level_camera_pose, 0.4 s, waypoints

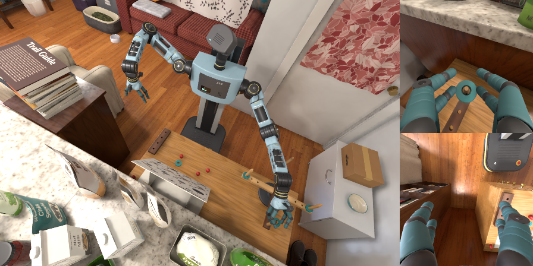R -291 900 814, 0 100 0, 94 0 -35, 112, tips 19 -66 131, 19 66 131, -19 66 131, -19 -66 131. L 500 942 99, 1 59 -81, -100 0 -2, 34, tips 19 25 131, 19 -25 131, -19 -26 131, -19 26 131. Base. Camera 1831, 10 84 53, 99 -12 0
R427725453500600500594500465112t500500500i500500500m500500500r500500500 L625736275501559419400500498034t500500500i500500500m500500500r500500500 B500500500

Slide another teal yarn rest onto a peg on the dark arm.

L625749275501559419400499498034m500512498r500487497
